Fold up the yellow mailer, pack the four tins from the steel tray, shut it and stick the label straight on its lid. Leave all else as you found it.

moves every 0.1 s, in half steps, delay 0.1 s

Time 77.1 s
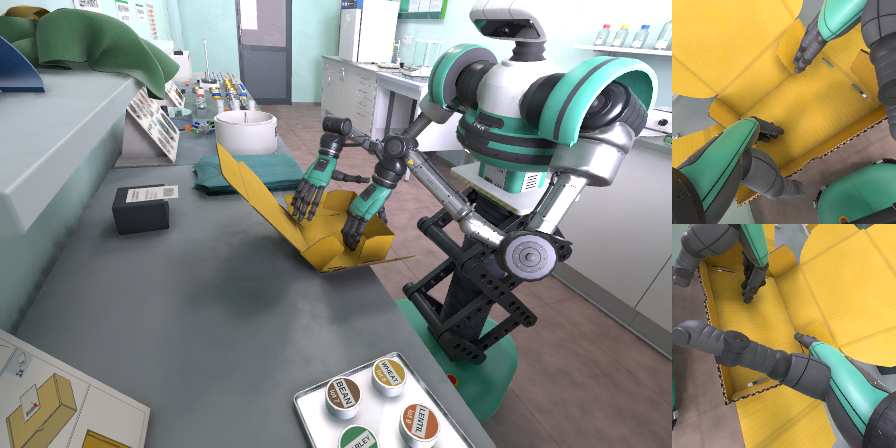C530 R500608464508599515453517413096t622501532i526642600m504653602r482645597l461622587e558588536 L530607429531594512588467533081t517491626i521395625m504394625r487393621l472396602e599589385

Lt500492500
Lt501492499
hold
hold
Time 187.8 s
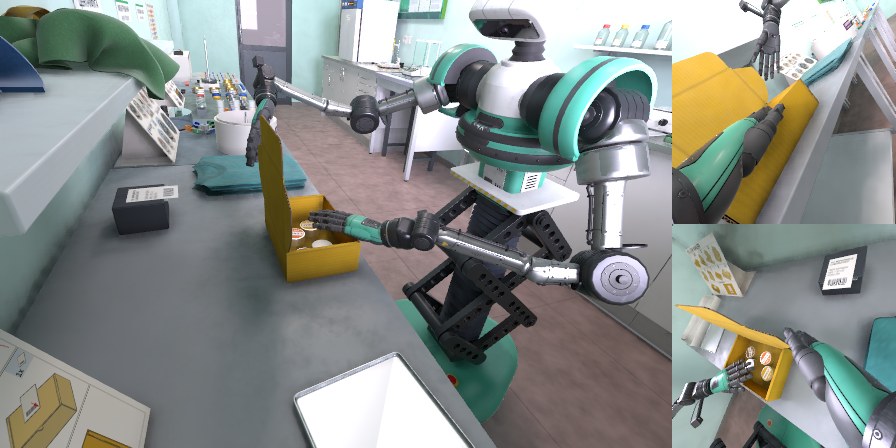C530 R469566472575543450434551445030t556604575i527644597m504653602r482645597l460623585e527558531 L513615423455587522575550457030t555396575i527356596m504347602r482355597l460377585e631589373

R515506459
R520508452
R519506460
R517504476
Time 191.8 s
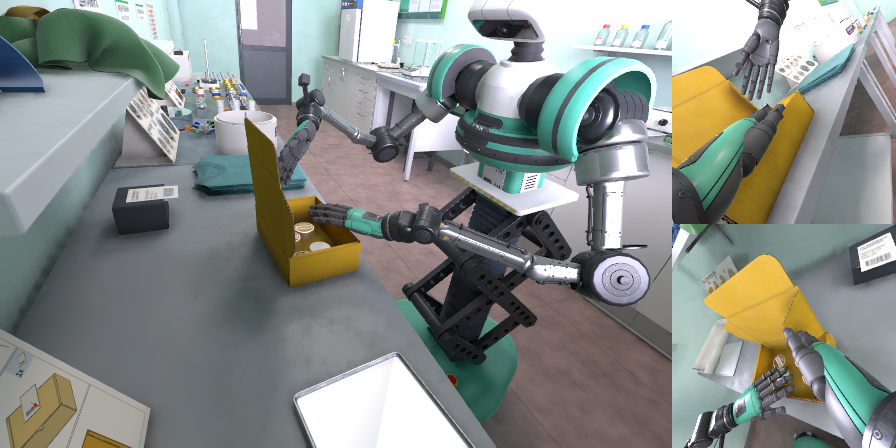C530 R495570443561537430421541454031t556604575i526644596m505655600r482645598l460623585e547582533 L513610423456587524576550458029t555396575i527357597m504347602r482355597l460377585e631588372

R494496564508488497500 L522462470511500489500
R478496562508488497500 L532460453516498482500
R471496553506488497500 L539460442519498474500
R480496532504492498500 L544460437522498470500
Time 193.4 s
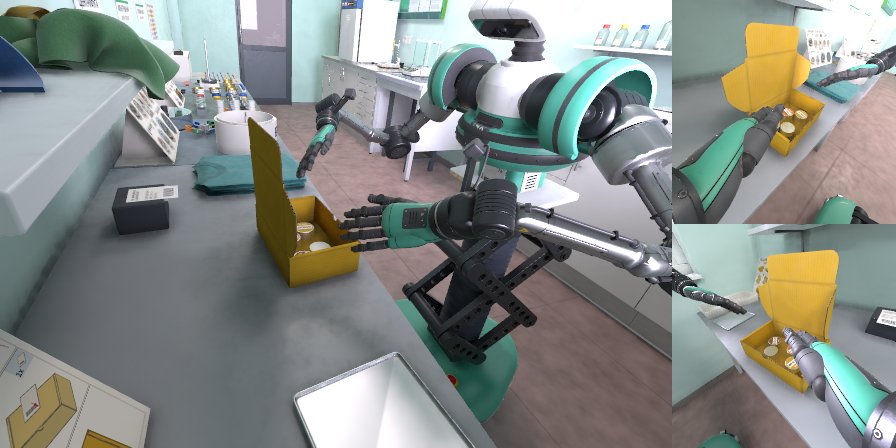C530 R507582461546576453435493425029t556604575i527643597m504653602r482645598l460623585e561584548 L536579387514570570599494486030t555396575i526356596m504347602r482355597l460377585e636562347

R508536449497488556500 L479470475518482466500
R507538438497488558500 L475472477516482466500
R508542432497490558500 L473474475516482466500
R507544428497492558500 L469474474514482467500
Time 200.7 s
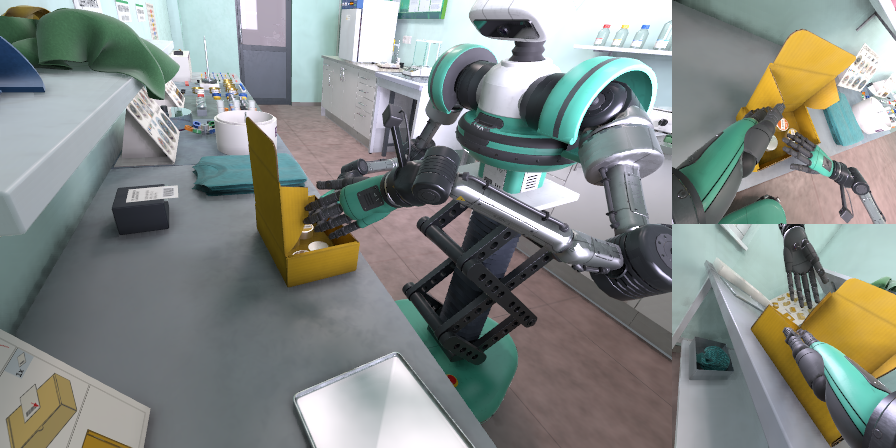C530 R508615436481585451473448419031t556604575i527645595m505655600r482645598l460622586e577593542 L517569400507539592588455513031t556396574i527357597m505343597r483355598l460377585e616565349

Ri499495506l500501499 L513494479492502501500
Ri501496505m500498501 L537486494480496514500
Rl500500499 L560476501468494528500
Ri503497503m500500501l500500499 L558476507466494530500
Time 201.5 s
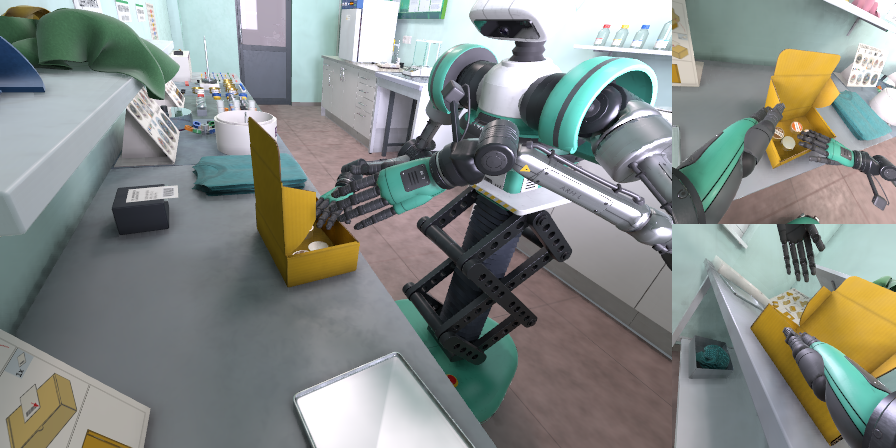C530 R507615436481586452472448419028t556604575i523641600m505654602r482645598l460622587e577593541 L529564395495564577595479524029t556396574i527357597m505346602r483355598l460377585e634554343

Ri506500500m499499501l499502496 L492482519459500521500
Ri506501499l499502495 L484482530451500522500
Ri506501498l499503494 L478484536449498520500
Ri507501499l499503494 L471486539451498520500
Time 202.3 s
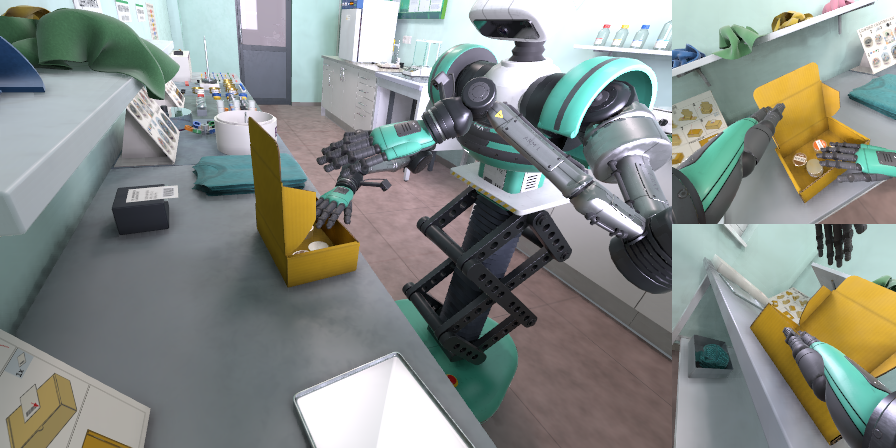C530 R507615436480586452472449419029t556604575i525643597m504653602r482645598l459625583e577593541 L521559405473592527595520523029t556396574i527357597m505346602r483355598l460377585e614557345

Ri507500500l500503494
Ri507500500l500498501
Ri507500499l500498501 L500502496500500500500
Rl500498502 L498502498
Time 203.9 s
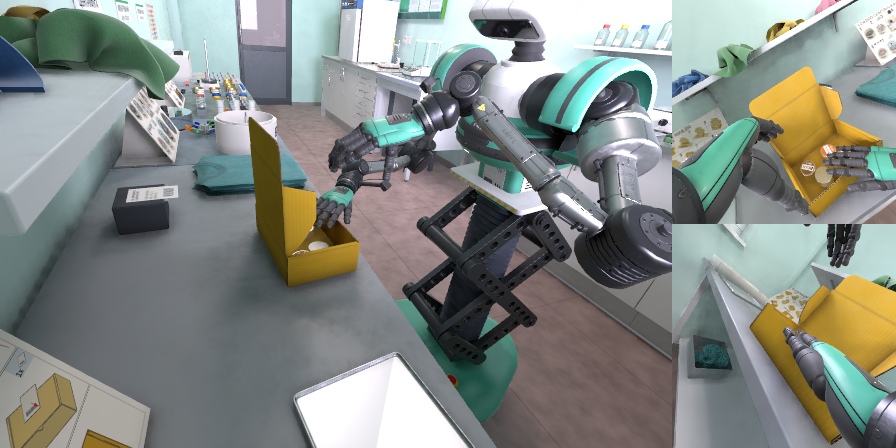C530 R507615436480586452471448419030t556604575i527645595m504653602r482645598l460624584e577593541 L518558408470594516594527521096t515512623i521394624m504393625r488393621l472395602e607558348

Ri507498502l500499501 L498500500t500499500i500503501m500503500r500502500l500501501
Ri507498502 L486488502496494498500t500494501i500511501m500508500r500508500l500505503
L469470504491484495500t500489501i500516501m500513500r500513500l500509505
Ri507498501m501501500l500499501 L455456507487478494500t500485501i500513500m500513501r500513500l500508504
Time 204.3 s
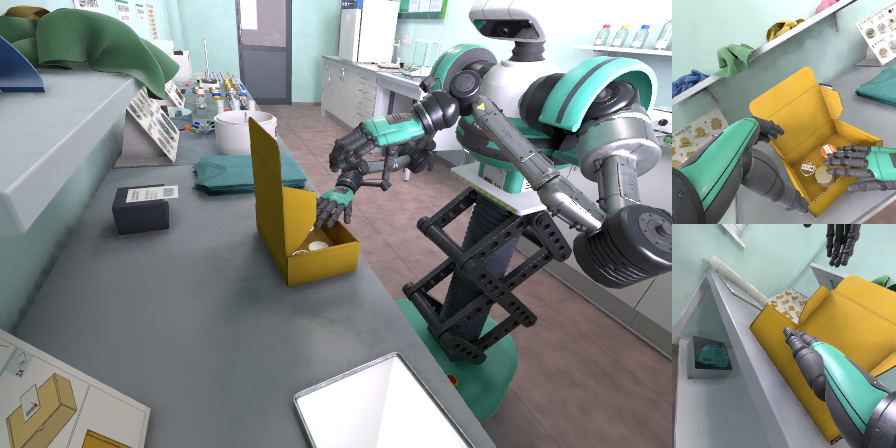C530 R507615436481585452471448420030t556604575i527645596m504653602r482645598l460622585e577593541 L517558408470594514594527522096t515510624i521400625m504397625r488397621l472397603e605558348

L449454506485478494500t500487500i500512500m500513500r500513500l500509504
L445454505485478494500t500488500i500513500m500512500r500513500l501510503
Rm500498502l500501500 L443452503487478494500t500487500i500512500m500512500r500513500l501510502
Ri506497501m500497503 L437454501489480495500t500488500i500505500m500512500r500511500l500511500
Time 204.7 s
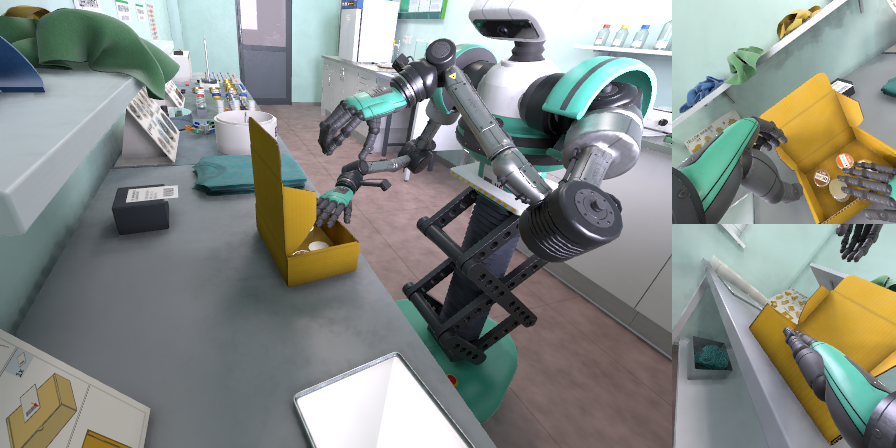C530 R507615436481585451471448420031t556604575i527644596m505655601r482645598l460622586e577593541 L507549409473596500591525533061t515493624i521418625m504414625r488415621l472410609e585553356

Ri506499499m500498501 L434458498488482497500t500491500i500504500m500505500r500505500l500510500
Ri506498500m500501499l500500499 L428466493490488497500t500498500m500505500r500504500l500504500
Ri507499498l499500500 L425472489494492499500t500502500i499500500m500500501r500502500l500503500e464460530
L421478484t500493499i500504500m500503500e473466523
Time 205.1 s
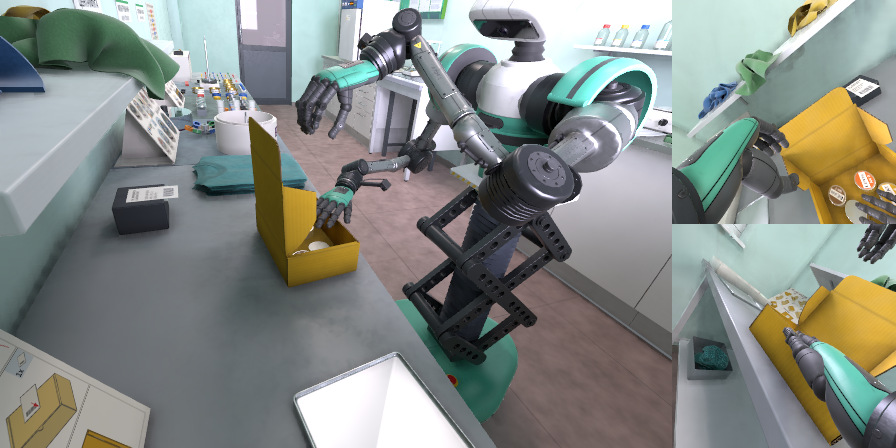C530 R507615436481585451471448420029t556604575i527644597m505653603r482645598l460623586e577593541 L495540408477597490587525542041t515481624i521426625m504425625r488425621l473422609e572544366

Ri507501495m500500499 L420484480t500498500i500501500m500501500
Ri505502495m500501499l500501499 L424490479t500493499i500504499m500503499
Ri503500500m500499500 L432492480t500502500i500499500m500501500
Ri496502499l501500499 L453496486m500499500
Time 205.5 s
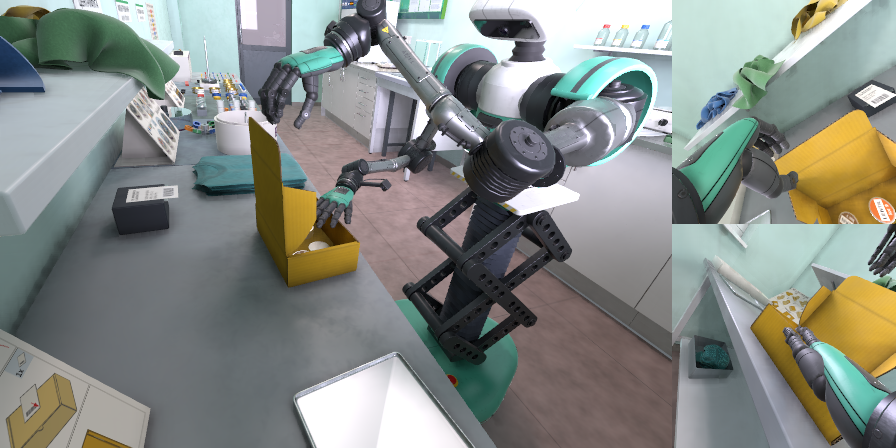C530 R508615436481586452472448419031t556604575i533645592m504655600r482645598l459623585e577593541 L479536405478597488586525543035t515478624i521428625m504427625r488426621l473424609e566538371

Ri493499504m500498502l501500499 L477498493m500499500
Ri496498505 L493504495
Ri496497505r500500499l500501498 L498510498
Rl500501497 L498520498
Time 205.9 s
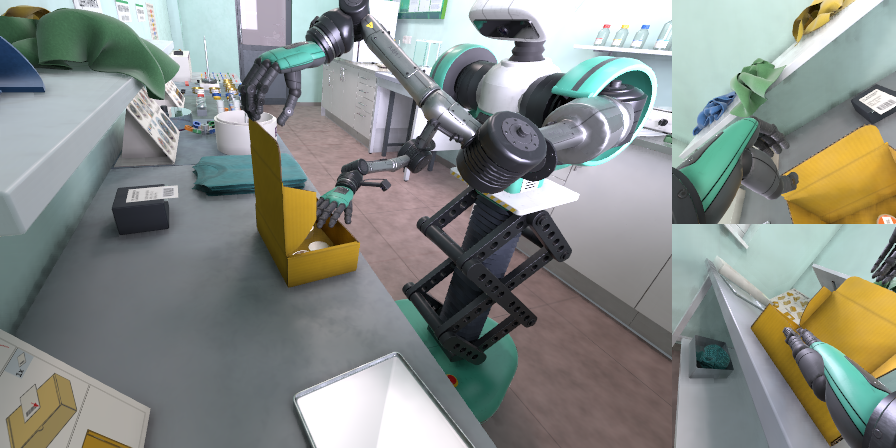C530 R508615436481586452473448419031t556604575i529646593m504653602r482645598l461622587e577593541 L473535403477597488586526543038t515480624i521427625m504427625r488426621l473424609e565536373

Rl500501496 L498528500
Ri498496505l499502495 L498532498
Ri499496505l499502495 L498534498
Ri500496506r500500501l500501497 L498532498
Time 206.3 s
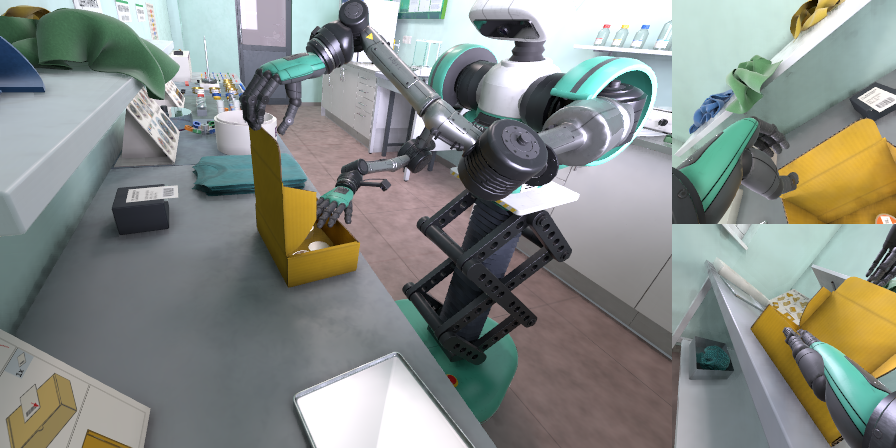C530 R508615436481585451473448419031t556604575i526646594m504653602r482645597l460622584e577593541 L473540403477596488586526543038t515480624i521427625m504427625r488426621l473424609e566539372

Ri500495506l500501498 L498530500
Ri501495506m500501500 L498522500
Ri502495506l499500500
Ri503496505l500500501
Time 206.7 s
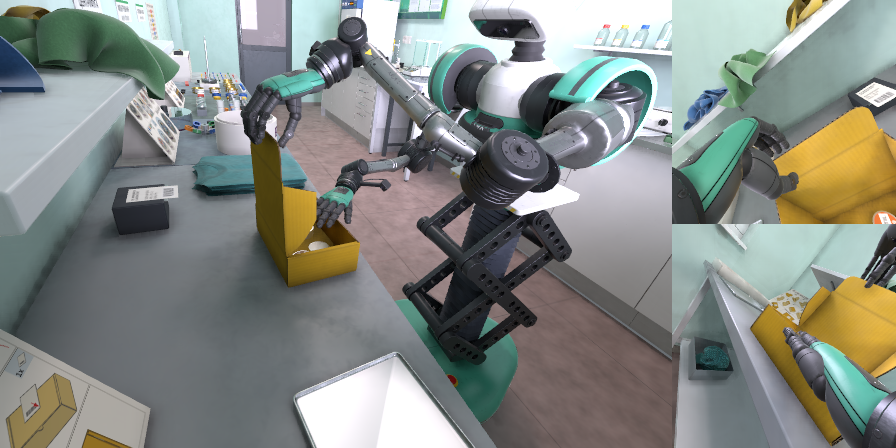C530 R508615436481585451472448419030t556604575i524644597m504654602r482645598l460624581e577593541 L474545403477596488586526543038t515480624i521427625m504427625r488426621l473424609e567542372

Ri504496504
Ri505497503m501498502l500500502
Ri505497503
Ri506498501m500499501 L496502498
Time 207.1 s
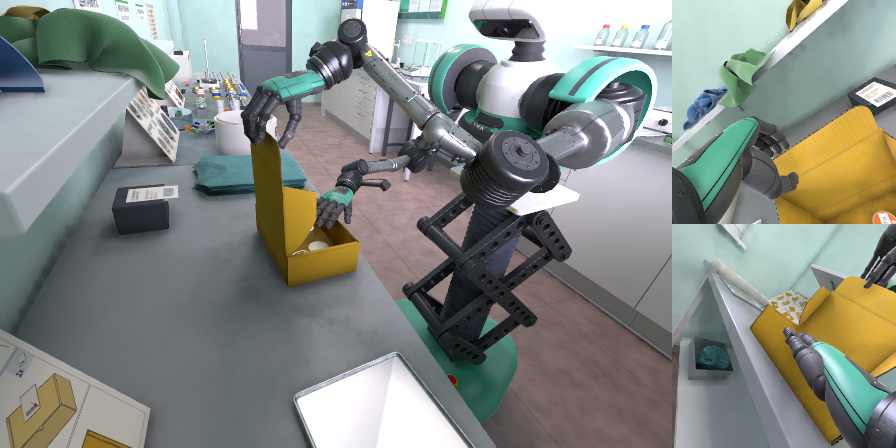C530 R507615436481585451472448419029t556604575i524641599m504655601r482645598l460624582e577593541 L474545403477596488586526543038t515480624i521427625m504427625r488426621l473424609e567542372

Ri506499501 L496504498
Ri506500500l500499501 L496504498
Ri506500500l501499502
Ri507500500r500500499
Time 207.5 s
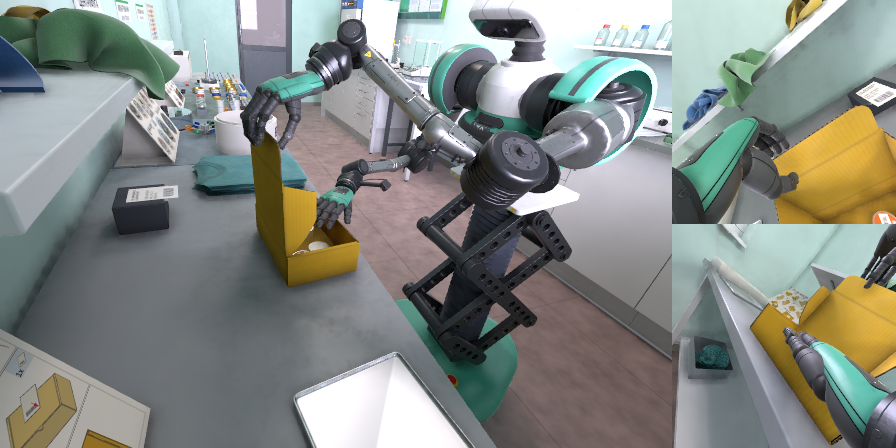C530 R507615436481585452472448419029t556604575i525642599m505654601r482645598l460624583e577593541 L473546403477597488586526543038t515480624i521427625m504427625r488426621l473424609e567543372

Rl501498502
Ri507500499m499499500l500499501 Lt500497500i500503500m500504500r500503500l500504500
Rl500499501 Lt500496500i500505500m500505500r500505500l500505500
Ri507500500m499499500 Lt500496500m500505500l500505500
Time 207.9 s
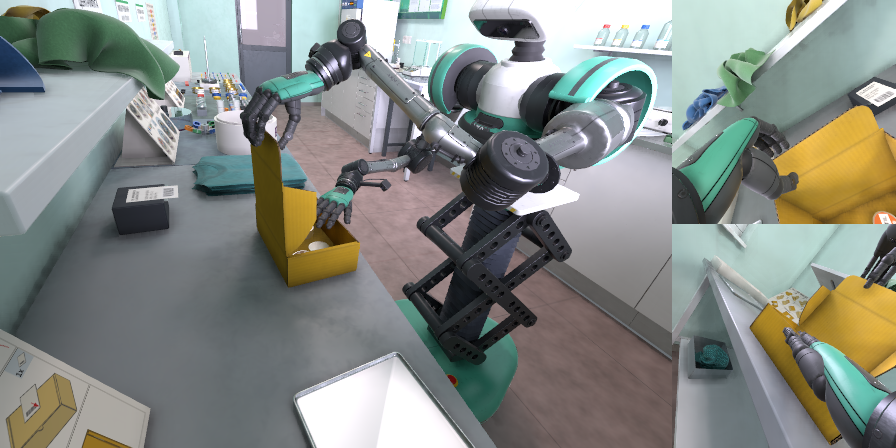C530 R507615436481586452472448419029t556604575i525643598m505654602r482645597l461622586e577593541 L473546403477597488586526543036t515479624i521428625m504428625r488427621l473425609e567543372

Rm500498502r500500501 Lt500496500i500505500m500505500r500505500l500505500
Ri507500500m500500501 Li500505500m500505500r500504500l500505500
Lt500497500i500505500m500505500r500504500l500505500
Ri508499500m500500501 Lt500497500i500505500m500505500r500504500l500505500
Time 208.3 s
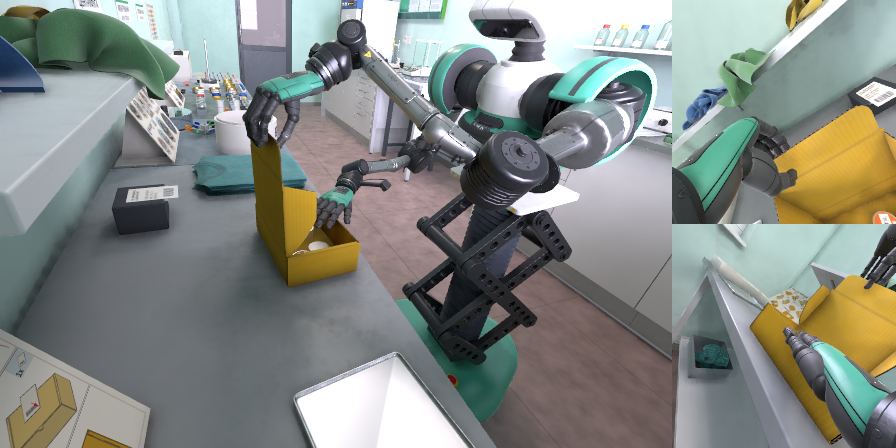C530 R507615436480586452472448419029t556604575i526644596m504652603r482645597l461622586e577593541 L473546403477597488586526543024t515474624i521434625m504435625r488433621l472432609e567543372

Rm501500500l499500500 Lt500496500i500505500m500505500r500504500l500505500
Rl499501499 Lt500496500i500505500m500505500r500504500l500505500
Lt500496500i500505500m500505500r500505500l500505500
Ri507499501 Lt500496500i500505500m500505500r500505500l500505500
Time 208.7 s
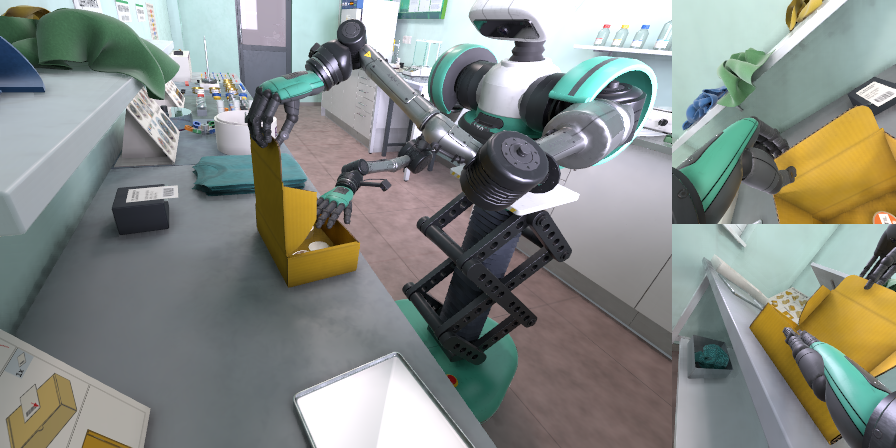C530 R507615436480586452471448419030t556604575i527643597m505653602r482645598l460623585e577593541 L473546403477597488586526543014t515470624i521441625m504441625r488438621l472438609e567543372

Lt500496500i500505500m500505500r500505500l500505500
Rm499500500 Lt500496500i500506500m500505500r500505500l500505500
Lt500496500m500504500r500505500
Lt500499500i500502499m500501500r500506500l501501500
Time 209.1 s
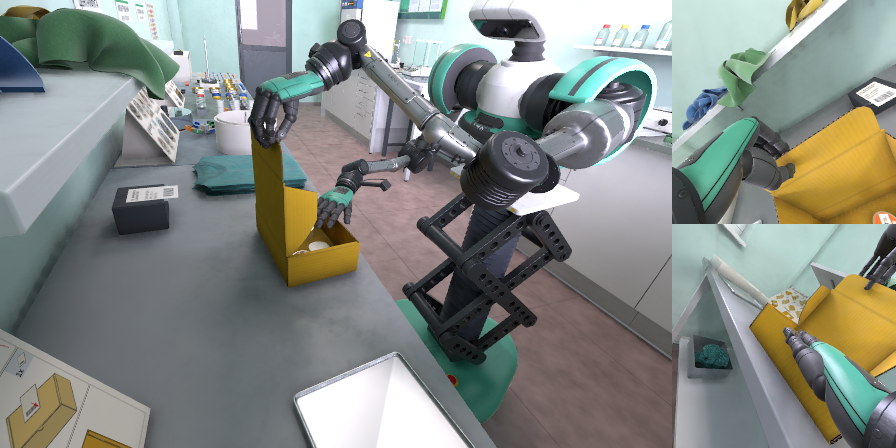C530 R507615436480586452471448419030t556604575i527644596m505653602r482645598l460623585e577593541 L473546403477597488586526543003t515466624i521447626m504447625r488445622l472445610e567543372

Ri506498501l501500500 Lt501491497i500505498m500501499r500507500l501502499
Lt501483493i499508496m500503497r500505500
Rr500500499 Lt502479492i499509496m501504497r501504498
Ri506499501 Lr501505497
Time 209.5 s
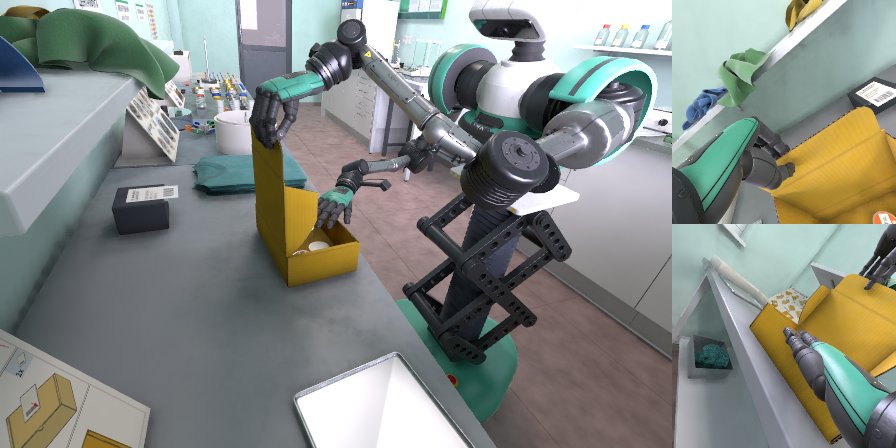C530 R507615436480586452471448419029t556604575i527643597m504653602r482645598l460623585e577593541 L473546403477597488586526543000t515464624i521450625m504449625r487450623l472446609e567543372

Ri506498502l500499500 Li499509496m500504498
Ri506499501
Rr500500501
Rl500499501 Lm501504499
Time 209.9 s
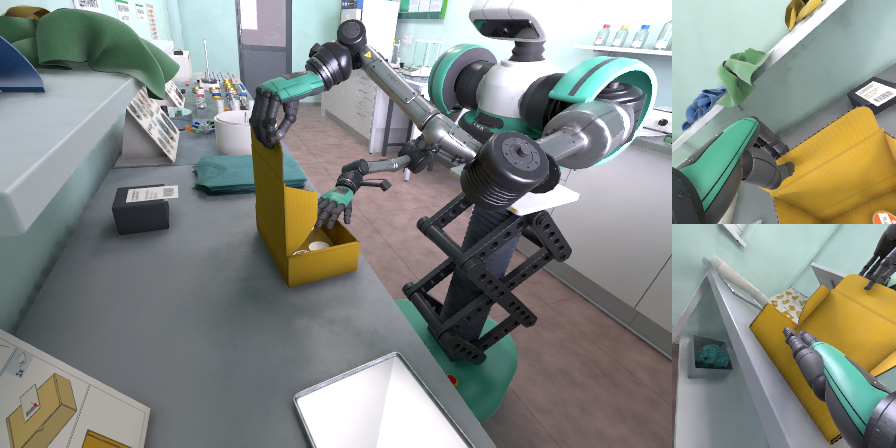C530 R507615436480586452471448419029t556604575i527642598m504654602r482645597l461622585e577593541 L473546403477597488587526543000t515464624i520451625m504450624r487450622l472446609e567543372

Ri506500500m501500501l500500501 L502500500500500502500
L517500508495500509500
Rm500499501l500499501 L530502516490498519500e521514478
Rm500499501l499500500 L534504516487498527500
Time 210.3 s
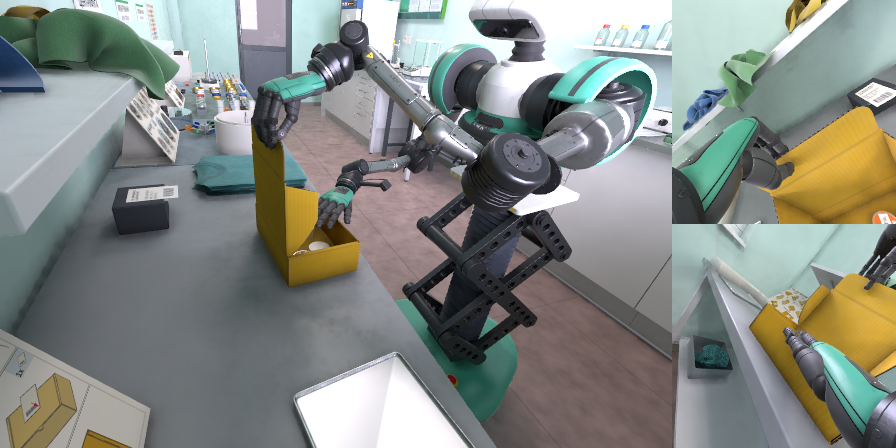C530 R507615436481585452472448419030t556604575i527643597m505655600r482645598l461623585e577593541 L475546404474596487586529542000t515464624i519451625m505450625r487450622l472446609e568544371

L530506516484498530500
L523510513484498530500
Ri505500500m500498502 L517512508484500532500
Rm500499500 L513516506484500534500
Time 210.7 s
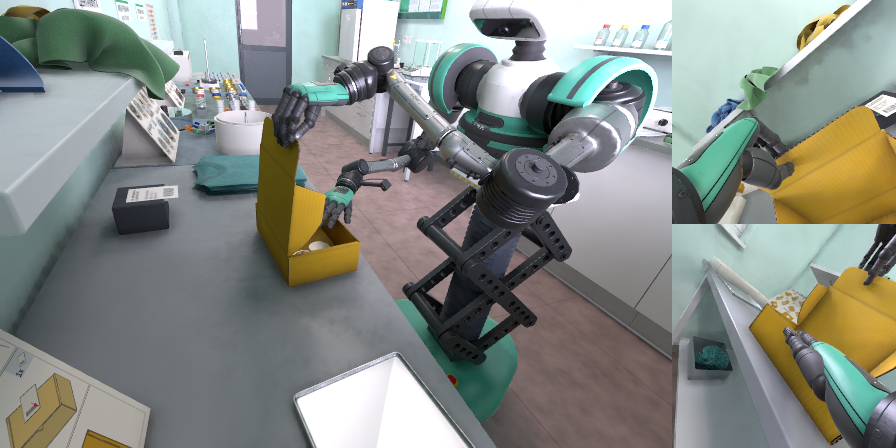C530 R507615436481585451472448420030t556604575i528643597m504654601r482645598l460623585e577593541 L481546407456587478578550539000t515464624i519451625m505450625r487450622l472445609e573548366

Ri505500500m500498501l500501500 L513520506484498534500
Ri505501499m501500499 L511526505484498534500i501509497r502506497l500502499e522522488
Rm501499500 L509534505482498534500e519522490
Ri504498502m501499500l501500500 L506540503482498534500e519526494
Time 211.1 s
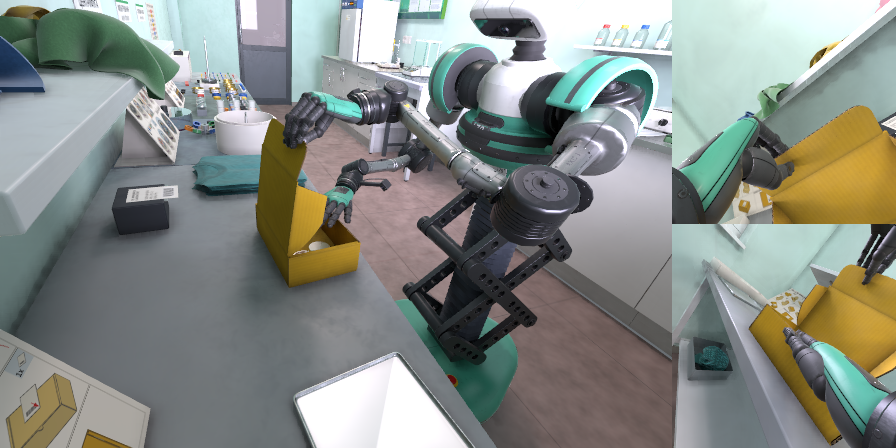C530 R508615436481585451471448420030t556604575i528645595m504653603r482645598l460623585e577593541 L484547408436570469563571531000t515463624i520450625m505450625r487449622l471444610e578552363

Ri504499501m500500498 L502546502484498534500e518530500
Ri504499501m500500498 L498548500484498534500e516528502
Ri504499500m500501496l500501499 L496550500484500532500t502483494m500506497r501507496
Ri504499500m500502495 L494550499484500532500
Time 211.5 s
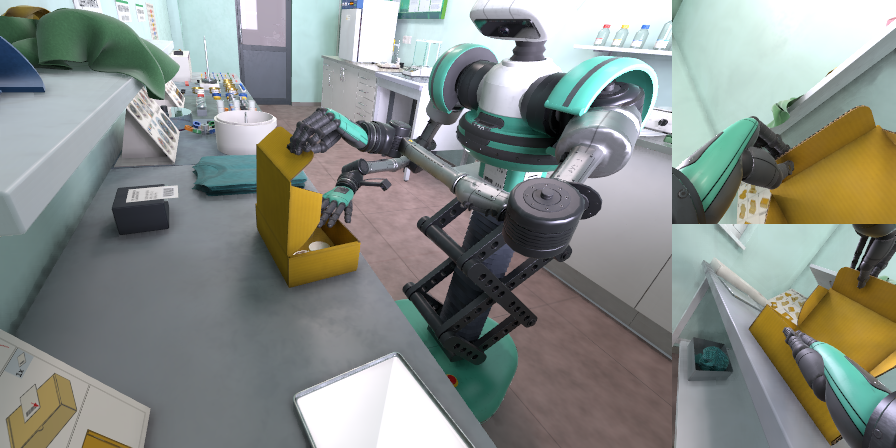C530 R508615436481585451471447420030t556604575i527644596m504653603r482645598l460623585e577593541 L485552409421548461542588521000t515462623i522449626m505449625r488449622l472446609e582557362

Ri504498500m500502495l499501499 L492548497484500532500
Ri505499500m500500501 L490544497484500530500t502482493i498510495r501505497l501500500
Ri505498501m500498504l500499501 L490544497486500529500
Ri505499499 L488542497487498527500r500503498
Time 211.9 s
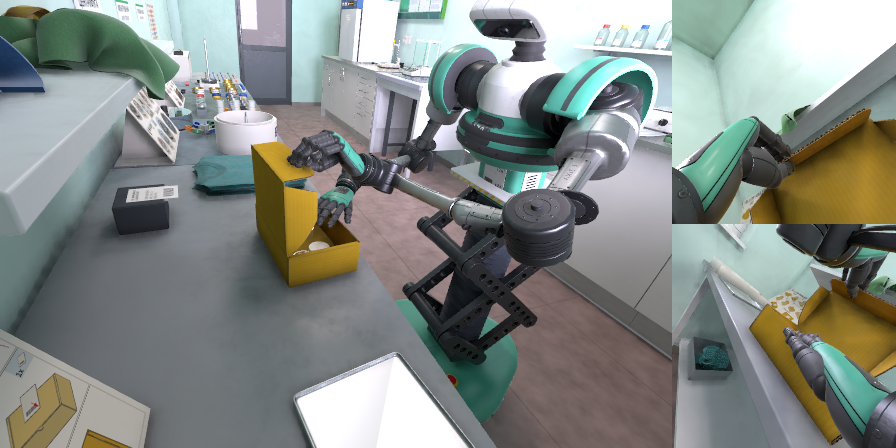C530 R508615436481585451472448420031t556604575i526644596m504655598r482645598l460625583e577593541 L485558409413523457521597510000t515463624i522450625m504449625r488450621l472447608e583562364

Ri505498500l500499500 L488540497489498523500e487512523
Ri505500498 L488528497494500513500
Ri505499498l500499500 L490518497
Ri506501496l501499501 L492514497500500496500
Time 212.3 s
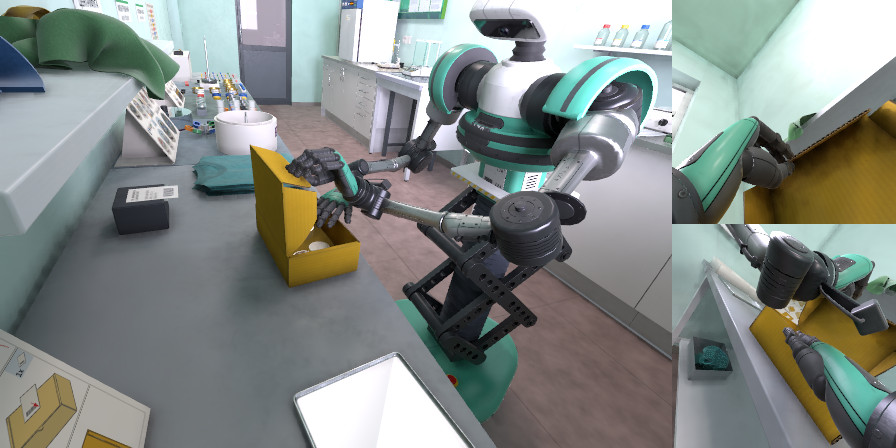C530 R508615436481585451472448420030t556604575i526644596m504653602r482645598l460623584e577593541 L484563408411504455503600502000t515463624i522449625m504448625r487449621l473447609e582564367

Ri506502495
R502518496i504501497m500501500l501499502
Ri500499500l500499501
R502520496i496500501r500500499l500499501
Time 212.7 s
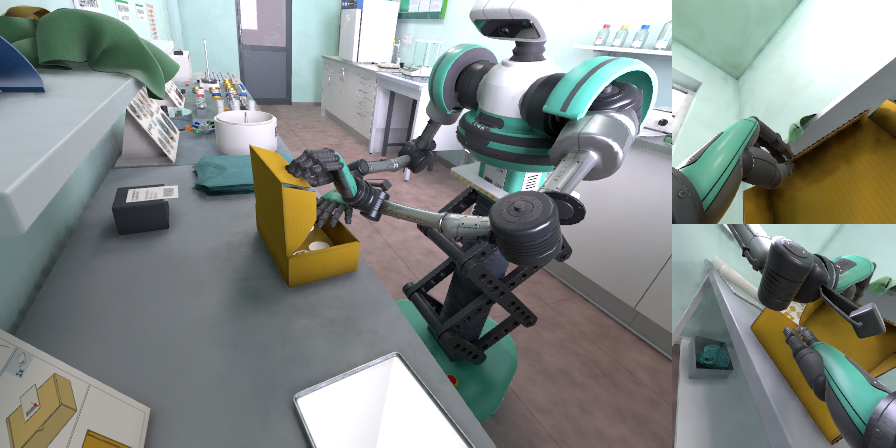C530 R508615436481586452472448419031t556604575i532646592m504654601r482645598l461622585e577593541 L484563408411503455503600502000t515463624i522449625m504448625r487449621l473447609e582564367

Ri496501501m501500500
Ri497500502m501499501
Ri498498504l500500501
Ri498496505 L494510499503500492500t502488496i498507497m500505498r501502499
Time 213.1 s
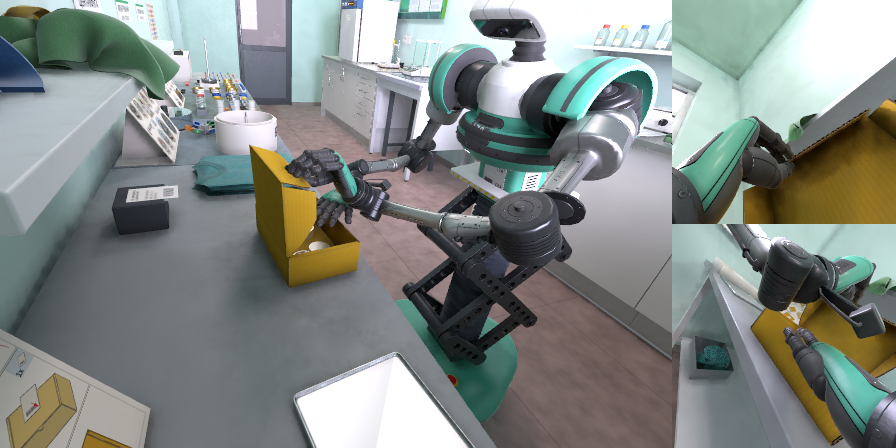C530 R508615436481585452473448419032t556604575i528646593m504656599r482645597l461621586e577593541 L484563408411503455503600502000t515463624i522449625m504448625r487449621l473447609e582564367

Rm501498501r500500501l499500500 L498502500508500485500t500497499i500502499m500501499r500501500
Ri500497504m500498502l499501499 L500494500513500477500t500501500i500499500m500499500r500499500l500499500
Rm500498502l499502498 L502488500513500473500t500501500i501499500m500499500r500499500l500498500
Rm500500501 L500484500513500473500t500502500i500499500m500498500r500498499l500497500
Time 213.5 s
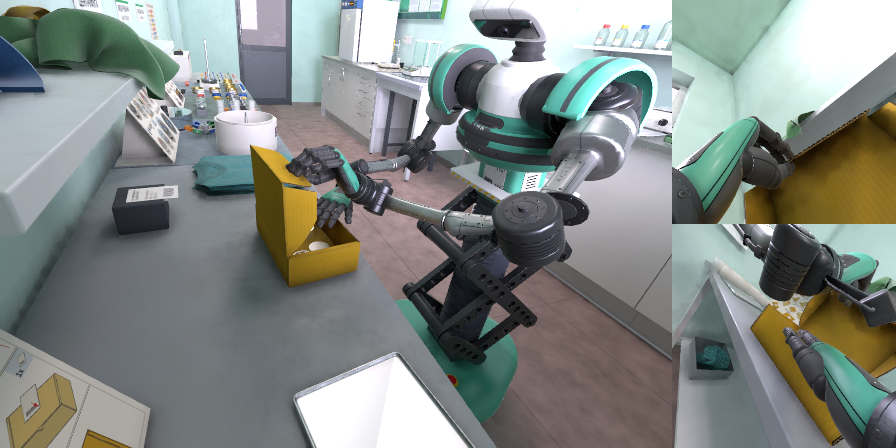C530 R508615436481585451473448419030t556604575i526645595m505653601r482645597l460622586e577593541 L485562408411512456510599506002t515464624i522447626m504447625r487448621l473446609e583564366

Ri501496505l500501499 L500482500514498471500t500502500i500498500m500498500r500498499l500497500
Ri501495506l501500500 L500482500514500471500t500506500i500491500m500492500r499489501l500493500
Ri501495506l501499501 L500482500514500471500t500511500i500483500m501484500r500485501l500490501
Ri501495506 L498480500515500474500t500515500i500479498m501478500r500483500l499487501e493482493
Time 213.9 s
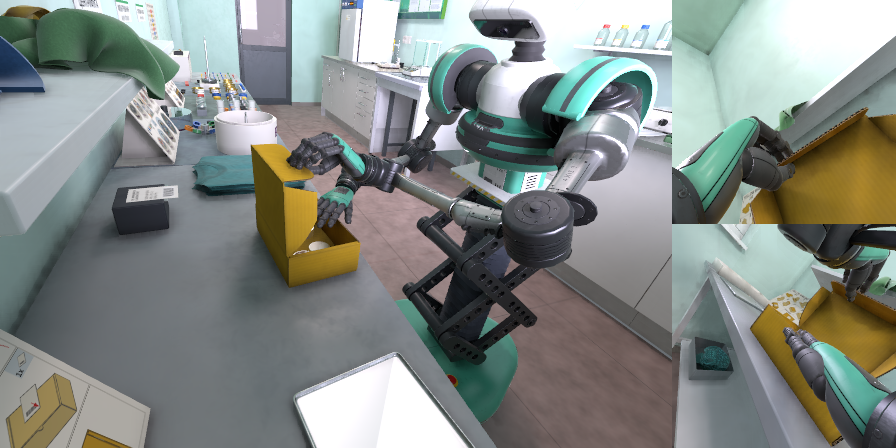C530 R508615436481585451473448419031t556604575i526645595m505654601r482645598l460624584e577593541 L486559409415532458529595514010t515467624i522442626m504442625r487443621l473442608e584562363

R502522498 L496478498516500472500t500517500i499480498m501477498r501483500l498481501
R502514498i502495506m499499500 L494478497514500471500t500518500i499485499m500484499r501488500l499480500
R502492498 L493480495514500469500t500518500i499487501m499488500r500485500l500484499
R502474498 L492480497516500470500t500518500i500486501m499488501r500483500l502487497
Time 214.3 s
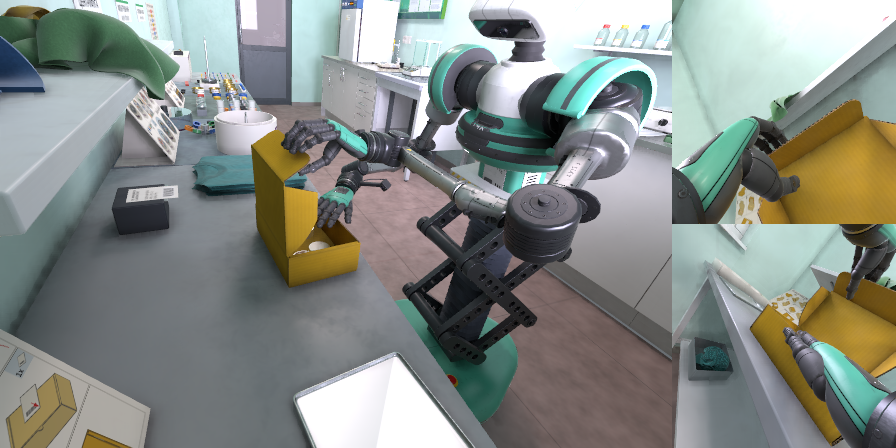C530 R508615436481585451472448419030t556604575i526644596m505654602r482645598l460623585e577593541 L486555409424552462547585523056t515487624i521417624m505415624r488421622l471419610e582558362

R502470500502498496500 L493478495516500470500t501514500i500486501m500486501r500480500l500485494
R507472507503498494500i501500499 L496478498516500470500t500513498i500488499m500485500r500483500l500486494
R516472514502496486500i499503496m501500500 L496478498516500470500i500494499l499490495e479476508
R522470521503496478500 L496480500516500470500i500495499r500495499l500496498e477474509
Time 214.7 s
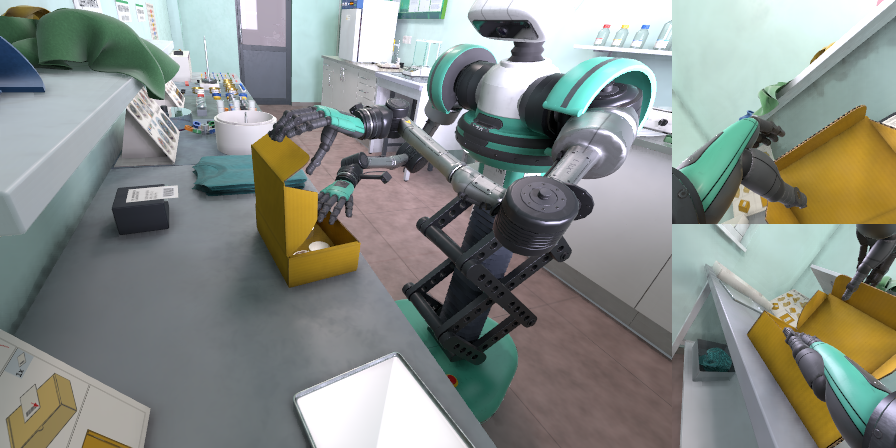C530 R509610436485587452471450418027t556604575i528640601m504653602r482645598l460623585e576593542 L485552408437571469564570532094t515508624i521399625m504398625r487398622l472400604e579555363

R525472527505494474500 L494480501514500469500t500502500m500499500e474474515
R527474529505494472500i500501499 L494480503514500469500r500499500
R529476530503494472500 L493480505516500470500
R530478532504492470500 L493482505516500470500
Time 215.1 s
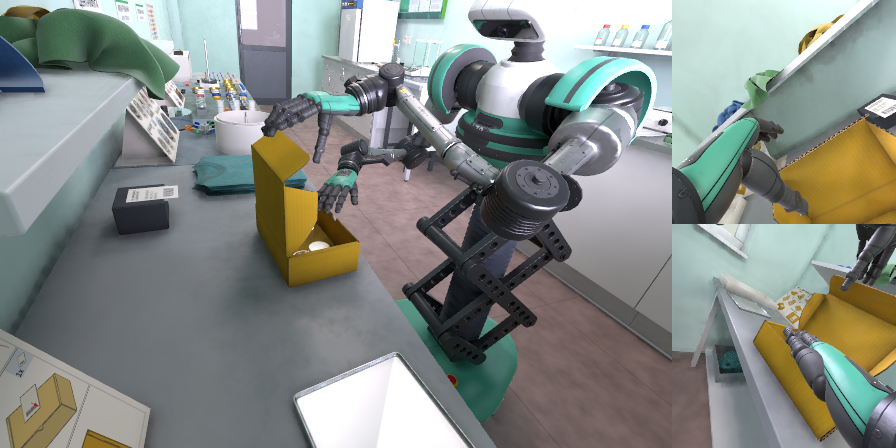C530 R514605441501589455467457416029t556604575i527643597m505653602r482645598l460623585e574590546 L484549409454586477577551538096t515513623i521394624m504394625r487393621l472396602e574550366

R532480532506492470500 L491486507513500473500
R534482532506494470500 L491492509511500475500
R535484530505494472500 L486498516513500475500
R533488526503494478500 L481500528515500474500e467472538
